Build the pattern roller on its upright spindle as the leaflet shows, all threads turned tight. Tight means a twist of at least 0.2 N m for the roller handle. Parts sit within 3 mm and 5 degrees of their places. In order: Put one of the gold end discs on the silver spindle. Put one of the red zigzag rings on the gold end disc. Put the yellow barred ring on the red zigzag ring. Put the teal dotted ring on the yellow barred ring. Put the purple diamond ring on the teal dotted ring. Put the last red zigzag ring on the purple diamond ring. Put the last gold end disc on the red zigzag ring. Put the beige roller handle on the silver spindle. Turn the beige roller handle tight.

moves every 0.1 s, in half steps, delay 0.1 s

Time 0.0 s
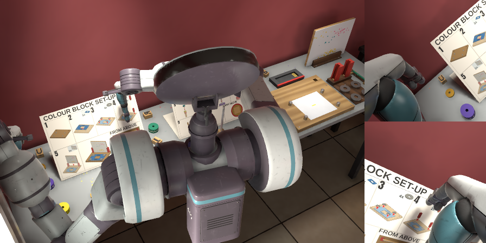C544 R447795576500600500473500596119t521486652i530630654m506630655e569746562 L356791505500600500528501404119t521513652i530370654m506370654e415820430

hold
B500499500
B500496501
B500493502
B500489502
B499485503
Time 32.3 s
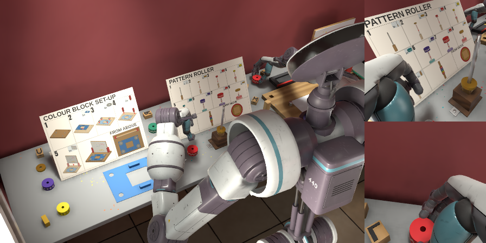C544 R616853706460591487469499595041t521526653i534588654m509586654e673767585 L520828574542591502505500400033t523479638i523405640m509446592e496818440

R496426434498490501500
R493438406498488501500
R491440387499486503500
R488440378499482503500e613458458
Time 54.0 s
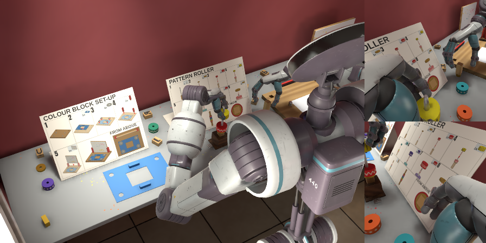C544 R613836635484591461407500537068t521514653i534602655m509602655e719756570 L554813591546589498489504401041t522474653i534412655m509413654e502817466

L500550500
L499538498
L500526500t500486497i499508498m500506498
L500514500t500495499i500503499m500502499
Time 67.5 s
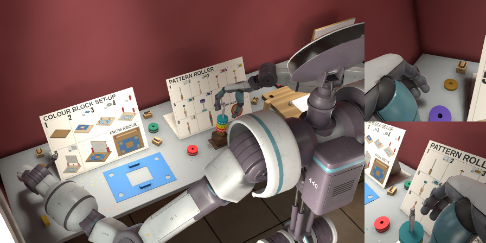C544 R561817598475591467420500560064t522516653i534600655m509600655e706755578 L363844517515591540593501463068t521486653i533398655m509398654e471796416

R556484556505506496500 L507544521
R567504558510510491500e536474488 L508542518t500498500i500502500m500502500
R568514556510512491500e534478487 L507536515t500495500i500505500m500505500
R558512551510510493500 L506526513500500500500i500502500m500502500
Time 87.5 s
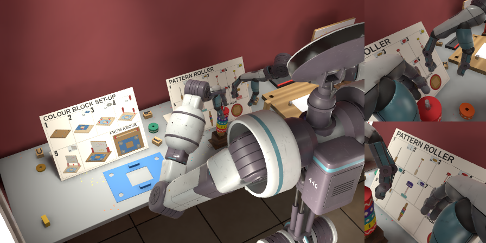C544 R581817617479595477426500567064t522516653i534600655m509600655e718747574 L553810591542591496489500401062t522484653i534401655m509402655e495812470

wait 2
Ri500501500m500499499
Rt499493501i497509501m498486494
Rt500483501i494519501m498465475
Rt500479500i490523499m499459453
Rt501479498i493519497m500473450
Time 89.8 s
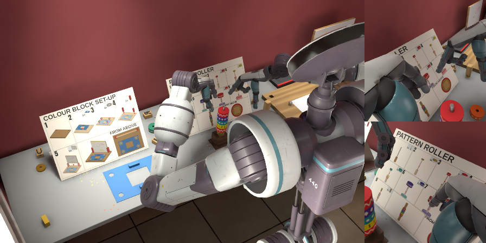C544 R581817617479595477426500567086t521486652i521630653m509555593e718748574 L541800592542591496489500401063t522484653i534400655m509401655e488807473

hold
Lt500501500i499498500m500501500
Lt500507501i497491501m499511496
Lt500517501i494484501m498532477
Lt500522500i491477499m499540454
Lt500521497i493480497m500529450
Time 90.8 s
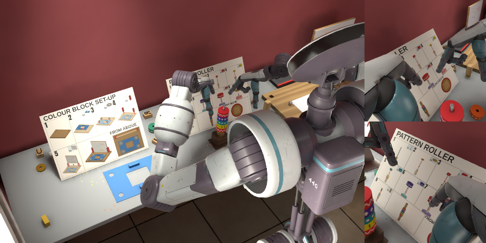C544 R581817617479595477426500567086t521486652i521630653m509555593e718747574 L541800592542591496489500401084t521513652i522371653m508445595e488807473

hold
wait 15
R513504508502502499500t500508502i500497501 L484490495500494500500t500492502i500503501
R529510518505506496500t500512502i500494502 L464476486500488500500t500488502i500506502
R553516534508510491500t500514501i500491502 L437456474500480500500t500486501i500509501
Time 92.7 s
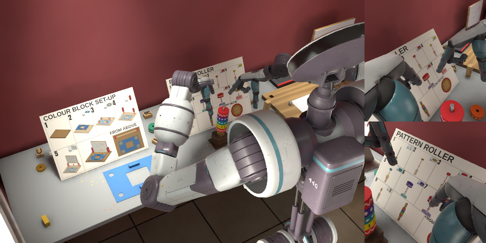C544 R581817617479595477426500567086t521486652i521629653m509555593e718747574 L540800592542591496489500401085t521513652i522371653m509445594e488806472

R568522543511512488500t500512500i500490501 L419444463500472500500t500488500i500510501e467488462
R583528556513514488500t500510500i500490500 L399438459500468500500t500491500i500510500e461484456
R590532558514516485500t500509500i500490500 L391442455500468500500t500491500i500510500e458480453
R593532563514518483500t500510500i500490500 L385446455500472500500t500492498i500510500
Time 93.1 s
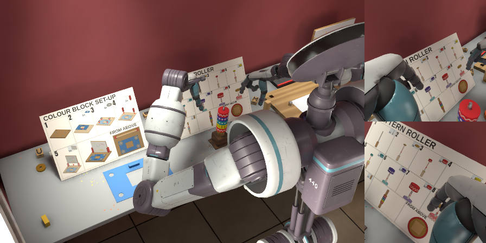C544 R595822627484598486432500573060t521505653i521616655m509555593e724746571 L524789586542591504509501400060t522495653i522384655m509445594e481804465

R591532561514516483500t500510500i500490500 L381452456498474501500t501490491i500510496
R586530559514514483500t500510500i500490500e519490488 L377460457498474501500t501490486i500510490
R575526552512514486500t500509500i500490500e514490491 L377468455500472500500t500497494i500506491
R553518536507510489500t500508500i500490500 L375478456500474500500t500501498i501504492
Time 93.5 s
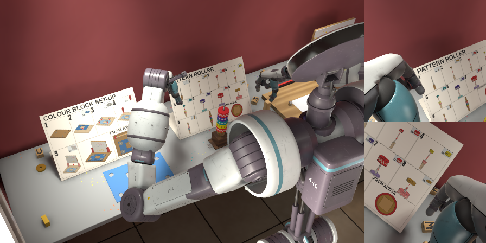C544 R614829640495600496441500580042t521517654i521603655m509555593e729744567 L500778577540591513528501404039t523482645i522400650m509445594e472799454

R531510519504506492500t500499500i500498500m500500499 L373482457500478500500t501498497
R513504508t501506499i501492499m500500497 L371488457498480501500t501497495i501502495e477476447
Rt500500499i500497500m499500500 L371492457498482501500i500501497
Rt500501500i500498500m500500501 L373492458499482503500i500500499
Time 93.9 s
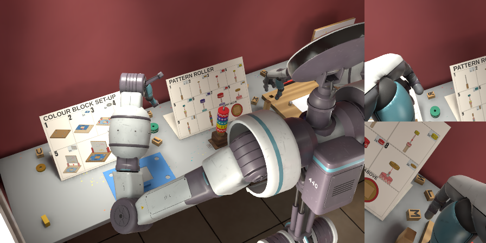C544 R622831645500600500445500583032t522522653i522594655m509555592e730743566 L474775568538590519544501410035t524480640i523404641m509445594e466794441

Rt500507499i501493499m500500499 L373494458499482503500
Rt500500501i500499500m500500501 L373492458500482500500
Rt500499500m500500501 L373490458500482500500e484480469
Rm500500501 L372492459501482502500e486480475
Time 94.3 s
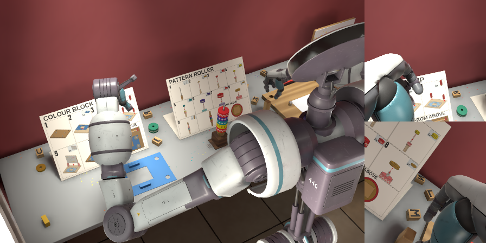C544 R622831646500600500445500583023t522527653i522588654m509555592e730743566 L448773559535590524555500416034t523479639i523404640m509445594e462789432

Rt500499500 L373494458499482503500e484478478
L373496458499482503500
L373502458498480501500
L374512460500478500500
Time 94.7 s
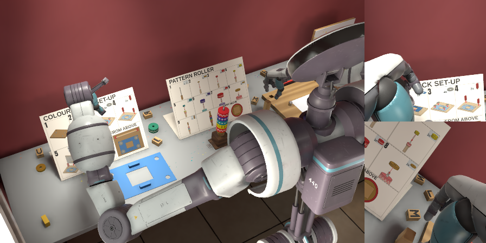C544 R622831646500600500445500583028t521524653i522591655m509555593e730743566 L424771551532591528564501423034t523479639i523404640m509445594e459785427

L375518464501476502500
L378534465499474503500
L379544469499472503500
L385560474499476503500
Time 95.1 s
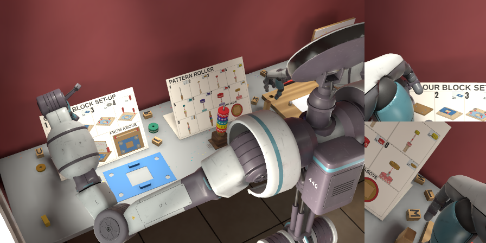C544 R622831645500600500445500583028t521524653i522591655m509555593e730743566 L395774542528590533576500435034t523479639i523404640m509445594e457781425

L392572478501480502500
L400586483501482502500
L410598489499486503500
L425612495499488504500
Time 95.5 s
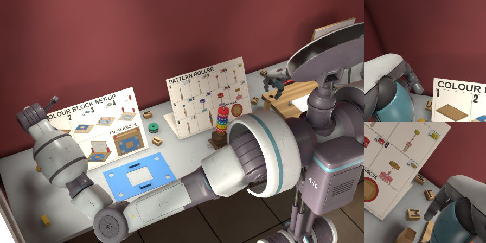C544 R622831645500600500445500583028t521524653i522591655m509555593e730743566 L372788537523590537585500447034t523479639i523404640m509445594e456781427

L439620500499488504500
L454628506499488503500
L463630510499488503500
L473634515499490503500
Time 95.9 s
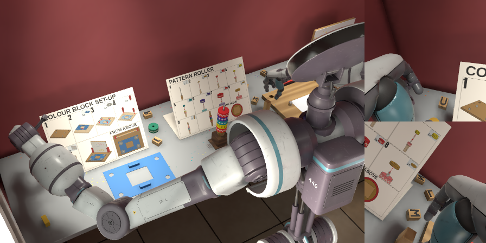C544 R622831645500600500445500583028t521524653i522591655m509555593e730743566 L358811536520590538589500454034t523479639i523404640m509445594e458784434

L480634517499490503500
L485630519501490504500
L492620519501490504500
L495594516
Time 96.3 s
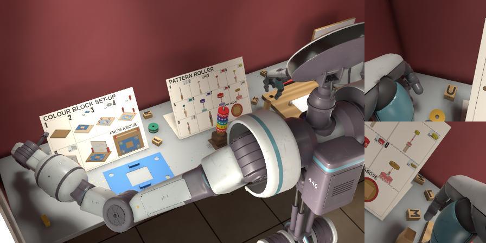C544 R622831646500600500445500583028t521524653i522591655m509555593e730743566 L352838539517590539592500460034t523479639i523404640m509445594e461788443

L497564511499496503500
L498532507
L503514503
hold
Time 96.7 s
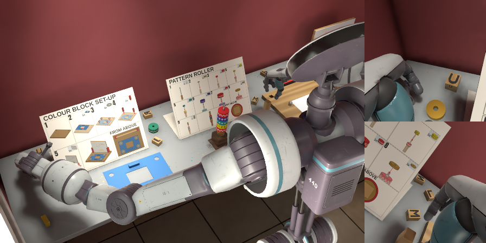C544 R622831646500600500445500583028t521524653i522591655m509555593e730743566 L351852541516590540593500463034t523479639i523404640m509445594e463789450

R500500500
hold
L499502504
L498504507
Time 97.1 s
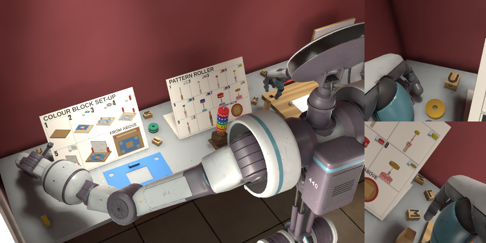C544 R622831646500600500445500583028t521524653i522591655m509555593e730743566 L351852541515590540593501463034t523479639i523404640m509445594e463790450

L499506511
L501506510
L501508510
L501506508
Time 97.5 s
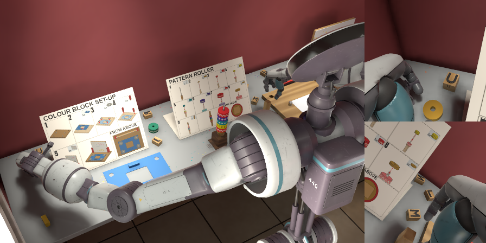C544 R622831646500600500445500583028t521524653i522591655m509555593e730743566 L351853543515590540593501463034t523479639i523404640m509445594e463789452

L499506511
L499506511
L499508511
L501508510
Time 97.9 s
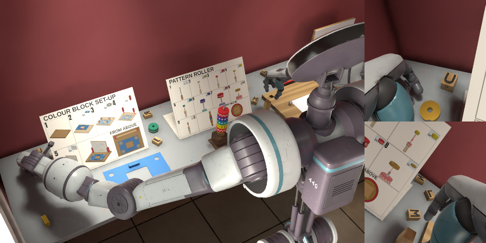C544 R622831646500600500445500583028t521524653i522591655m509555593e730743566 L351855545515590540593501463034t523479639i523404640m509445594e463788455

L501508510
L501506510
L501506508
L500510506
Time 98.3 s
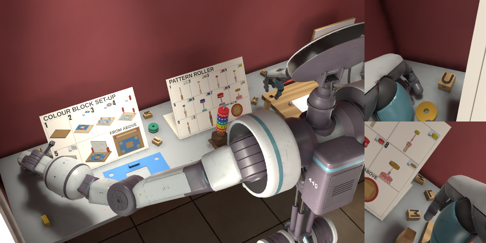C544 R622831646500600500445500583028t521524653i522591655m509555593e730743566 L351856547515590540593501463034t523479639i523404640m509445594e463788458

L499510504
L499510503
L500512500
L500512500
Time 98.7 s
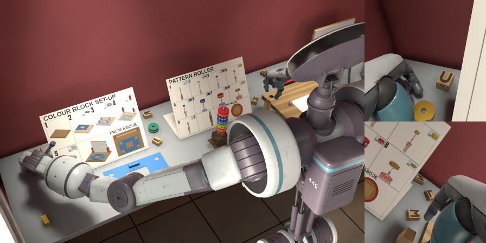C544 R622831646500600500445500583028t521524653i522591655m509555593e730743566 L351858548515590540593501463034t523479639i523404640m509445594e463787460

L500512500
L500510500
L500512500
L500500500
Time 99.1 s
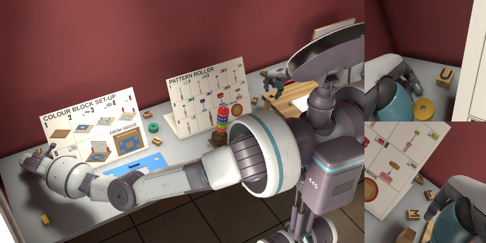C544 R622831646500600500445500583028t521524653i522591655m509555593e730743566 L351861548515590540593501463034t523479639i523404640m509445594e463786461

hold
hold
hold
hold
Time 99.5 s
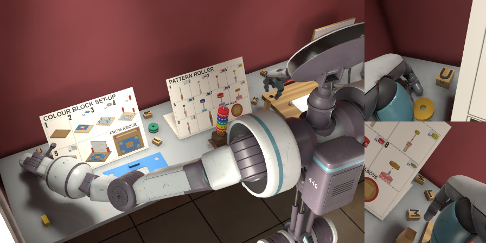C544 R622831646500600500445500583028t521524653i522591655m509555593e730743566 L351861548515590540593501463034t524479639i523404640m509445594e463786461

hold
Li500500499
Lt500497495i501504495
Lt500495495i501505495
Li501505497
Lt501497499i501504499
Li501505499
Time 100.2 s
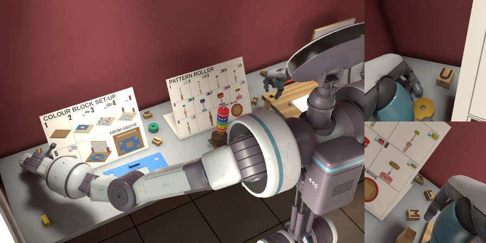C544 R622831646500600500445500583028t521524653i522591655m509555593e730743566 L351861548515590540593501463028t524475634i524409636m509445594e463786461

Li500505500
Lt500498499i501505500
Lt500495499i501505500
Li501505500
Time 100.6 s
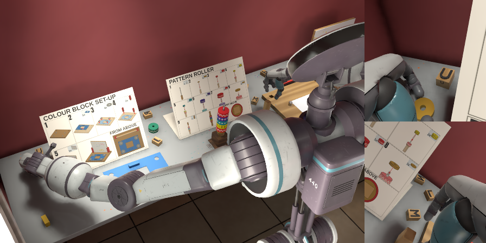C544 R622831646500600500445500583028t521524653i522591655m509555593e730743566 L351861548515590540593501463023t525473634i525415635m509445594e463786461

Lt499500500i500501500
Lt500497499i500503498m500501498
Lt500494498i500506497m500501496
L500502500t500493498i501508497
